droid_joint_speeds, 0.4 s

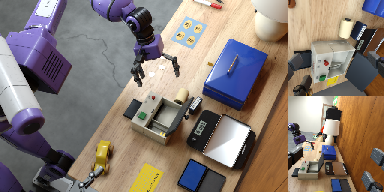R joints 75 73 -9 115 -49 44 -31, 565 -37 418, 18 98 -7, 98 -18 -4, 128. L joints -34 72 68 125 -81 61 -58, 423 454 131, 47 -21 -86, 84 42 36, 128. Torso joints 299. Camera 770 -311 1470, -24 44 -87, 87 48 1

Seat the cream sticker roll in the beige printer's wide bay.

[0.00, 0.00, 0.00, 0.00, 0.00, 0.00, 0.00, 0.00, 0.03, 0.52, -0.07, 0.01, -0.77, 0.23, 0.22, 0.00, 0.000]
